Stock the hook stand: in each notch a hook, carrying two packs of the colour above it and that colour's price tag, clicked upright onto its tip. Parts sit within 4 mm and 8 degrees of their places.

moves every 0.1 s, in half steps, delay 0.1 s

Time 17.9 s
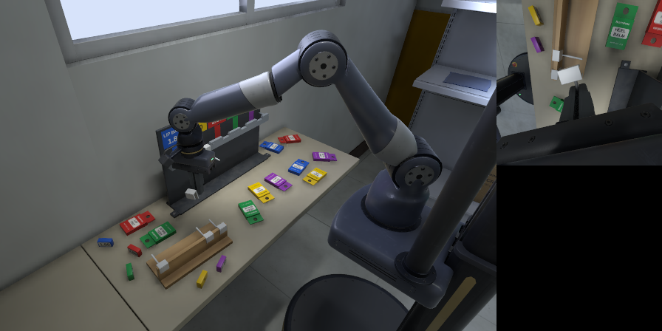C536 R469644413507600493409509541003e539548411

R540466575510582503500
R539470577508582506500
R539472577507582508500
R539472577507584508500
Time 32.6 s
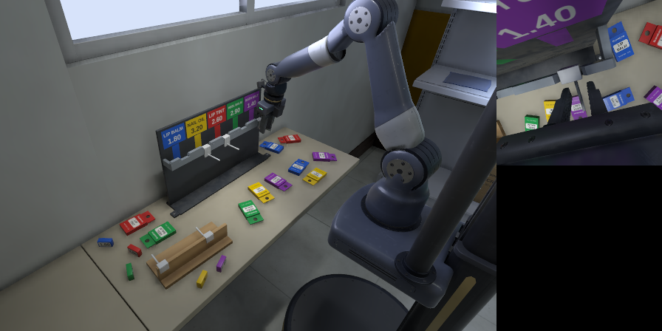C536 R519643498487598512567500575027e573533442

R520468447500480497500
R505474423498458493500
R488484406497436490500
R474494400496426489500
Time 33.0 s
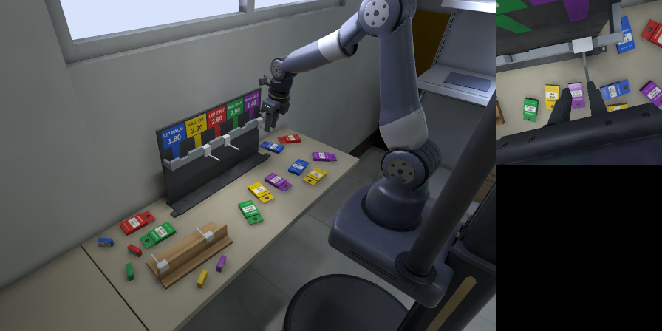C536 R522636487487599509553499585027e578528434

R467500407496424489500
R461506410495422491500
R459510411493420492500
R456512414493420492500
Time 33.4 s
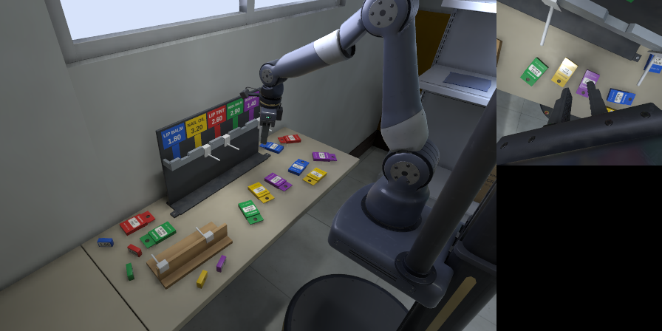C536 R515636467493600501498499600027e575527428

R455514415494418495500
R454516420492420497500
R454518420492422497500
R449520419492422497500
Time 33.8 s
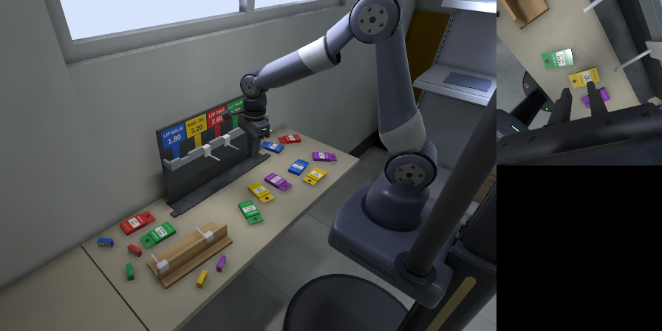C536 R505639448500600493441505580027e567530424

R450520422491422498500
R448524421492420501500
R448526421490422503500
R447528422490422503500
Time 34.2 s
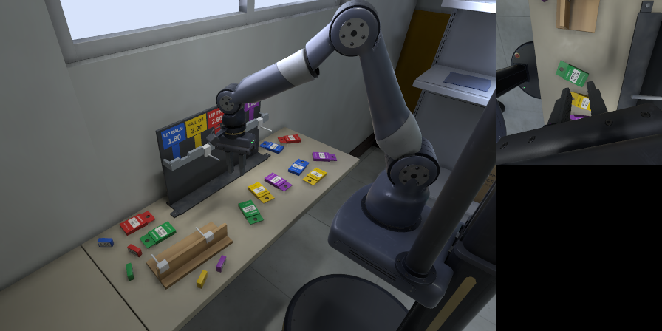C536 R493644430507599490406510532027e555536420

R447530425489424504500
R446536424489426504500
R444540425489426507500
R448546431489432507500
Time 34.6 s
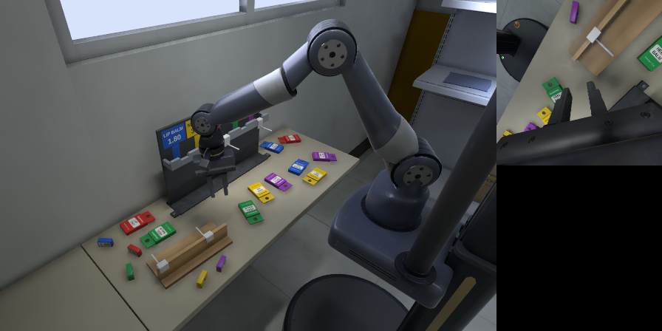C536 R481652413512598488404509474027e543545413

R455550438489440507500
R471544459493460505500
R485534478496478505500
R495520491498490503500
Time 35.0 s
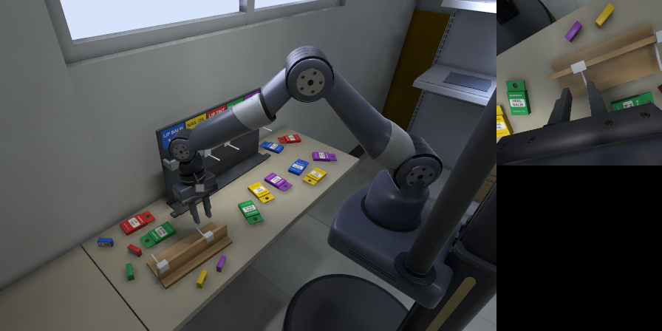C536 R471662400514598487424502435027e532556407

R498510499
hold
hold
hold
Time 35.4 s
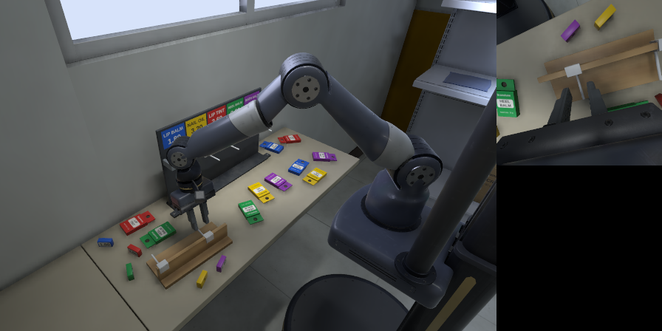C536 R470666399514598486427501431027e531559407

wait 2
R503498502
hold
R504498501
hold
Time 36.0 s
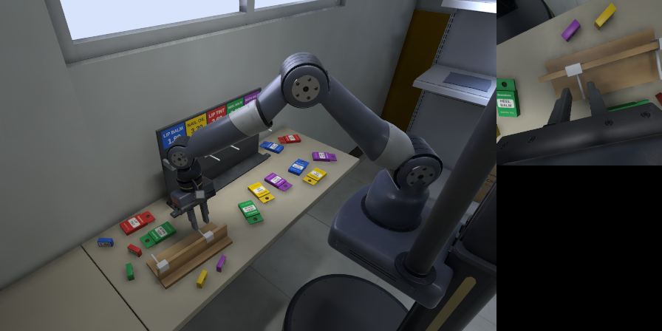C536 R470666399514598486427501432027e531558407

hold
R502508501
R502522501
R503538500
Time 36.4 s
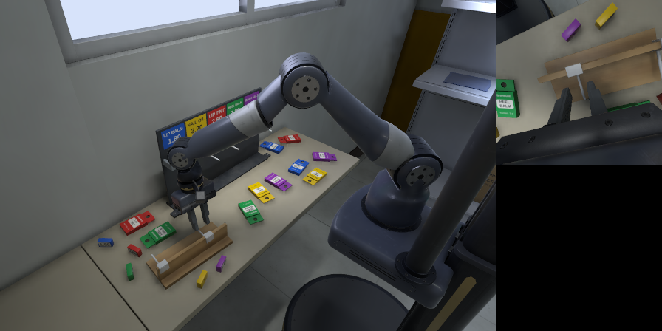C536 R470667399514598486427501432027e531559407

R503544500
R503538500
R503528500
R503518500
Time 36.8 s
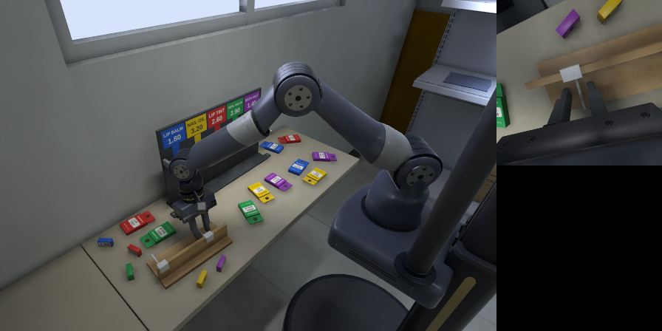C536 R470676399514598486427501432027e528563407

R502510501
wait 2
R503498500
hold
R503498500500500500472
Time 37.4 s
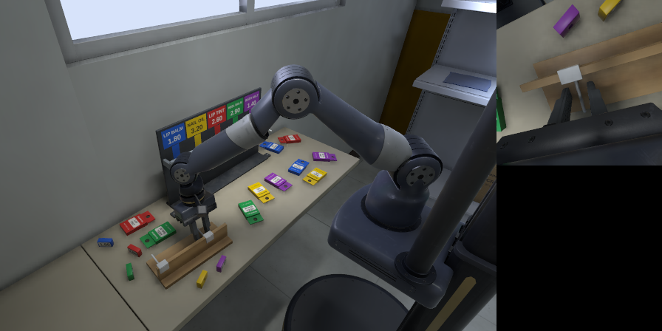C536 R470678399514598486427501432027e527565407

hold
hold
hold
hold
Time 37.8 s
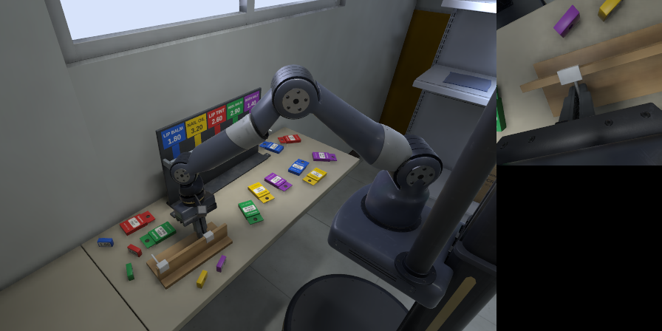C536 R471678399514598486427501432004e527565407

hold
R503496500
R503484500
R502466501
R502446501
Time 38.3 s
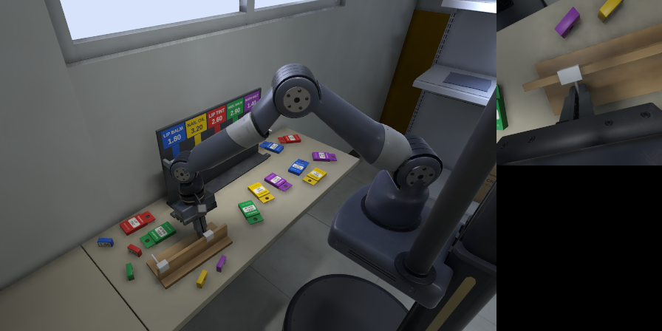C536 R471676399514598486427501432003e527564407

R506434505500506500500
R517424524504526498500
R529422544508548496500
R538430558511564496500
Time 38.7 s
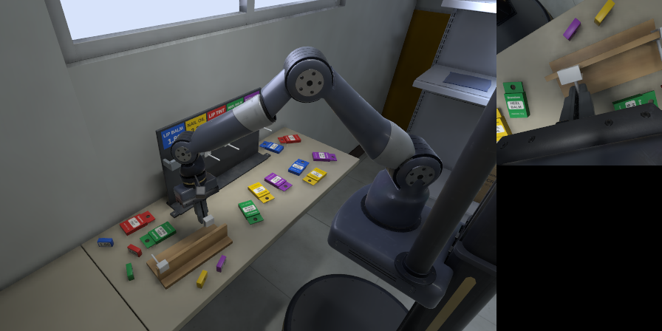C536 R473661403513598487418503442003e533556408

R542438566512574494500
R543446568512578494500
R542452569511580496500
R542456569510580497500
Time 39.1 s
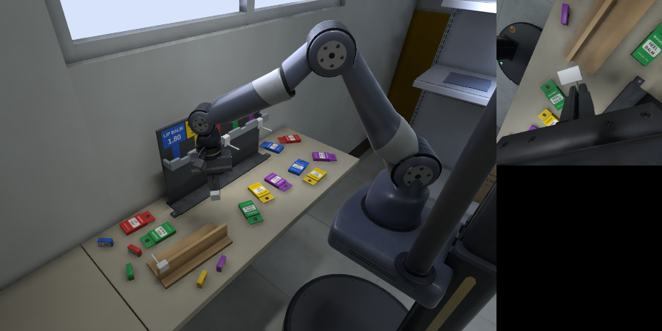C536 R481649417509599489400508495003e544544414

R541458571510582500500
R541460571510584500500
R540464572509584502500
R540466575508582503500
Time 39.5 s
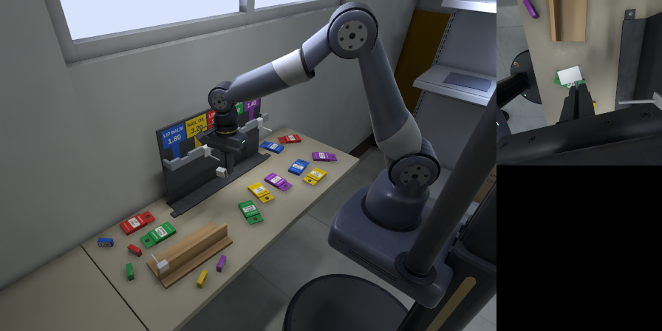C536 R490640432503600493417506555003e555536419

R540468572508582503500
R538470574506582505500
R536472574505582507500
R534474576505582507500
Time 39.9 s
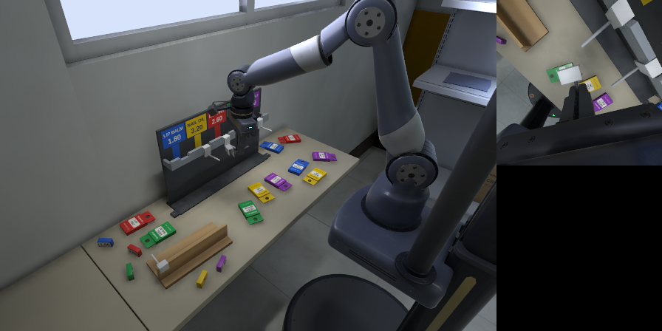C536 R497633448496600498465501593003e565530422

R533478577505582509500
R532482579504582511500
R529486579504580511500
R521494580504576511500
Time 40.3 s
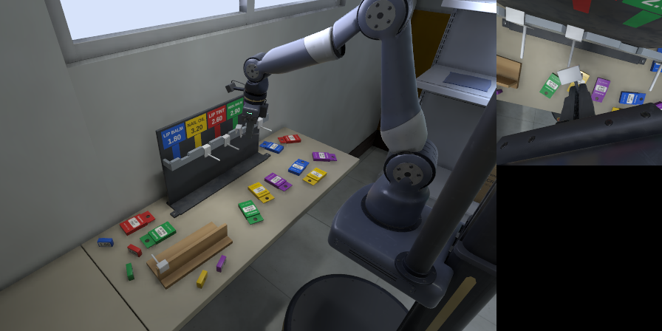C536 R504629465490599506526497596003e572528425

R513502577501568511500
R504510559501546508500
R496516540501526506500
R493514522500512503500
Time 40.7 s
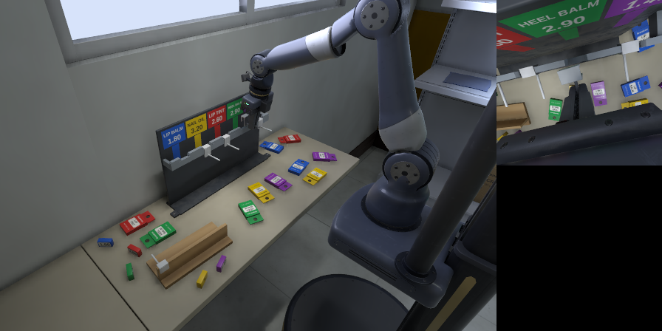C536 R506630480487598512564500576003e573529430

R495506509
hold
R501500498
hold
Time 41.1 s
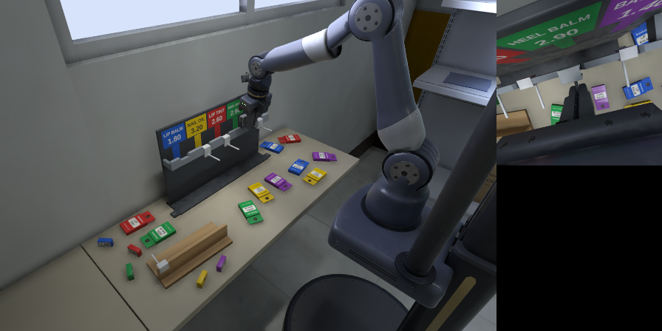C536 R505632482486598512567500574003e571530432

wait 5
R501498498
hold
hold
hold
R502510501
R500522503
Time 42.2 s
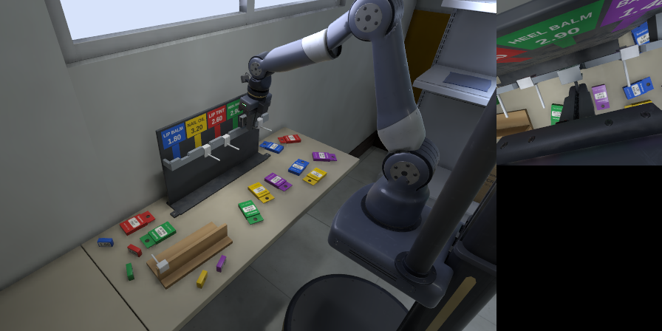C536 R504632482486598512567500574003e571530432

R500528503
R502526501
R503524500
R501522498
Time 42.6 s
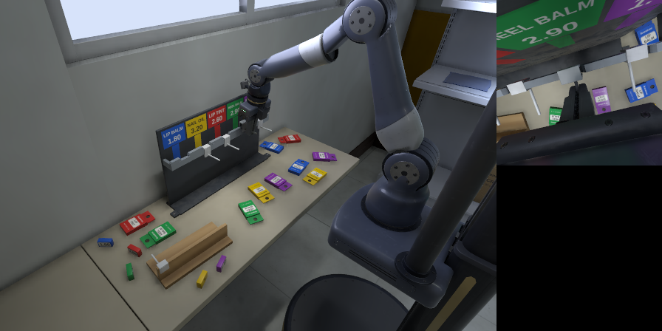C536 R504638482486598512567500574003e568532434

R500518500
R503518500
R503514500
R503508500
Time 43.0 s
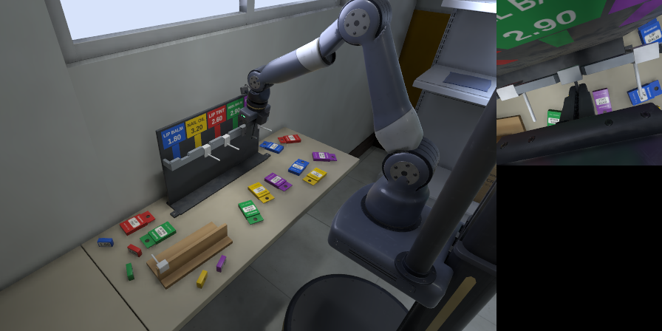C536 R504643482486598512567500574003e566533436

hold
hold
R501500498500500500524
hold
hold
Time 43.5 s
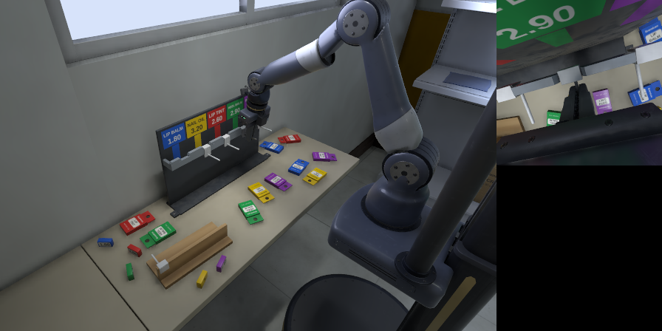C536 R504644482487598512567500574006e566534436

R503498500
hold
hold
R503496500
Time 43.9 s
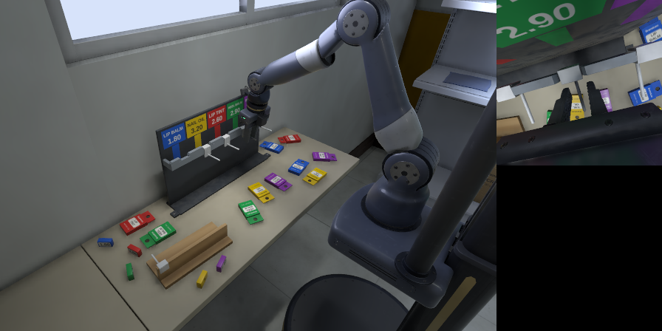C536 R504644482487598512567500574027e566534436

R507486495
R512476489
R518468471501494498500
R519466451499482494500
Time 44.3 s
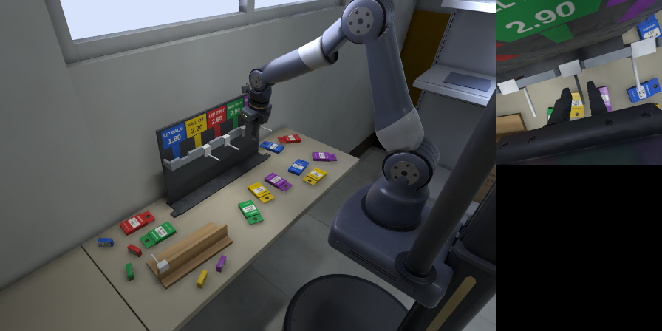C536 R506640480487598512566500575027e568532434

R503470426496460492500
R485476409496442489500
R472484404496432486500
R463490405494428485500
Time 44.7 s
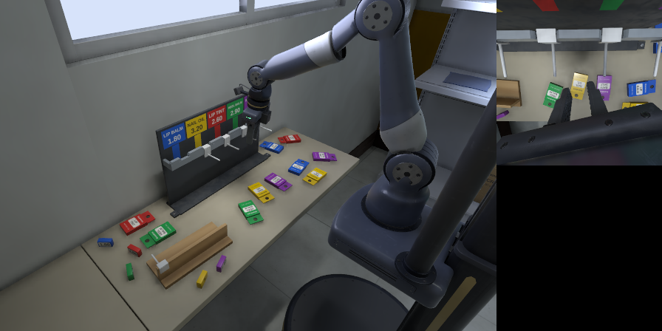C536 R505634464490599507538497593027e572528427

R457496407493426487500
R454500410492426488500
R450502412490426490500
R450504415492426491500
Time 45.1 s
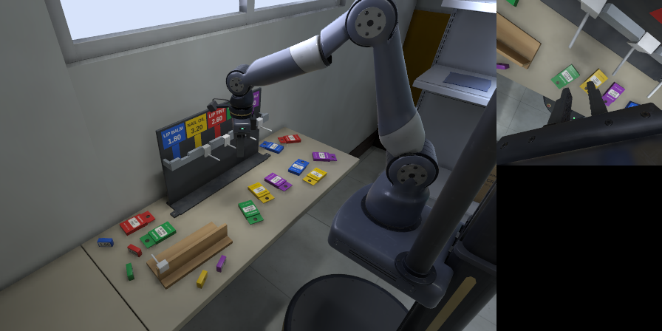C536 R495634443500600498482501598027e565530422

R449506416491426493500
R448508418489428494500
R447512419489428494500
R445514418488426496500
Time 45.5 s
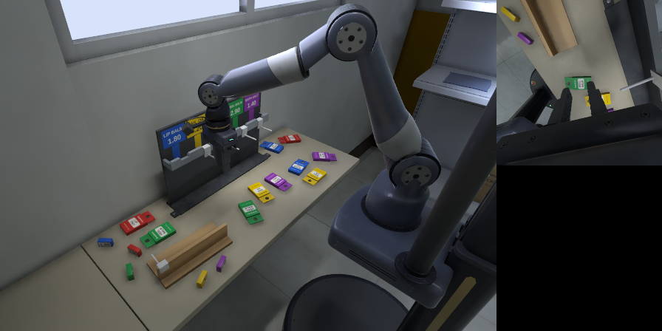C536 R483636425508599494433510574027e554536417

R444516417487426497500
R442518418486428499500
R441522420487430500500
R441526420486430502500
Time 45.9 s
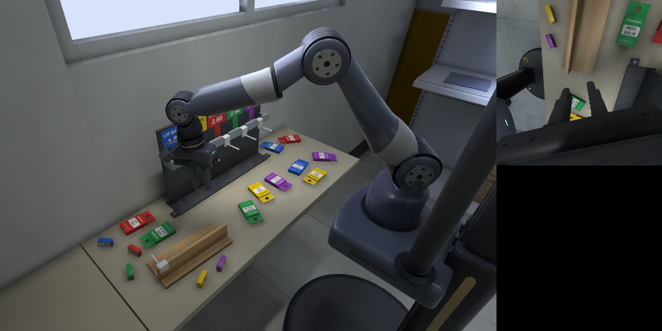C536 R470640407515598491405517526027e541547410

R441528420485430506500
R440532421484430508500
R439540423485432509500
R439548426486436512500
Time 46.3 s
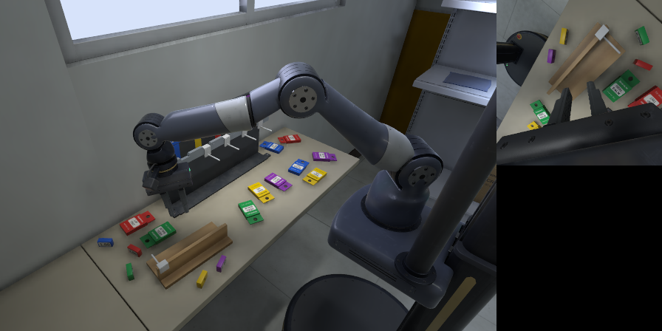C536 R457647389518598489405514472027e528562402

R442558431487440513500
R451562443489450514500
R469560462491466511500
R484546482495484506500
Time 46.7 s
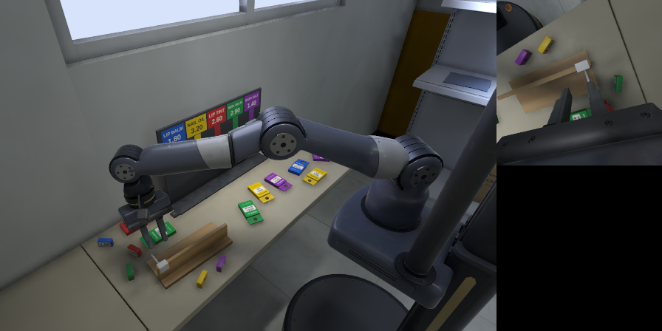C536 R445660375515598487424503435027e519584395

R495526493499494504500
R500514497
R502504501499500502500
R502500501
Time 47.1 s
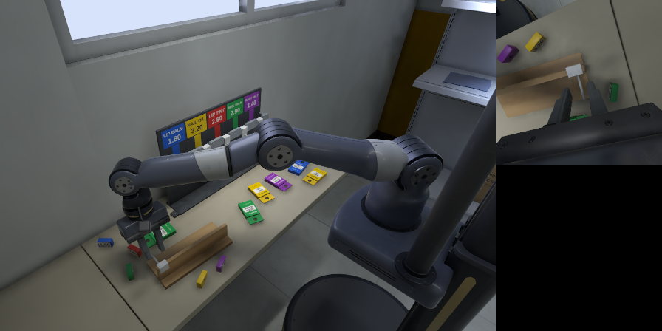C536 R443666374514598487427501431027e518591394

hold
hold
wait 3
R503498502
hold
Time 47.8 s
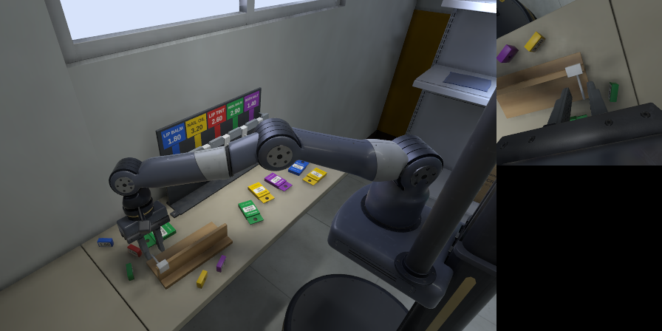C536 R443666374513598486427500432027e517591394

hold
hold
R503508500
R503520500
R503536500
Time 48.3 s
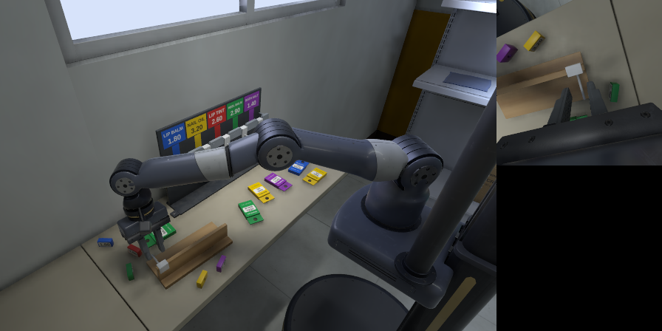C536 R443667374513598486427500432027e517591394

R503544500
R503540500
R503528500
R503518500
